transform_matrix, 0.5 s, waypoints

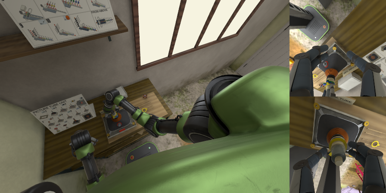R 486 77 1042, 3 -2 -100, 36 -93 2, 53, tips 0 -35 145, 12 35 146, -12 34 146. L 349 271 1073, 0 -1 -100, 76 65 0, 46, tips 0 31 145, 12 -31 147, -12 -31 146. Base. Camera 95 -29 1820, 47 -23 -85, -43 -90 0
right matrix: 0.931 0.363 0.028 0.486 0.363 -0.932 -0.016 0.077 0.020 0.025 -0.999 1.042; gripper: 0.053; thumb: 0.000 -0.035 0.145; index: 0.012 0.035 0.146; middle: -0.012 0.034 0.146
left matrix: -0.650 0.760 -0.001 0.349 0.760 0.650 -0.005 0.271 -0.003 -0.004 -1.000 1.073; gripper: 0.046; thumb: 0.000 0.031 0.145; index: 0.012 -0.031 0.147; middle: -0.012 -0.031 0.146
base: 0.000 0.000 0.000

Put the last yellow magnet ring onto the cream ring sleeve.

right matrix: 0.724 0.646 0.241 0.438 0.647 -0.757 0.087 -0.061 0.239 0.093 -0.967 1.047
left matrix: -0.650 0.760 -0.001 0.348 0.760 0.650 -0.005 0.270 -0.003 -0.004 -1.000 1.073; thumb: 0.000 0.032 0.145
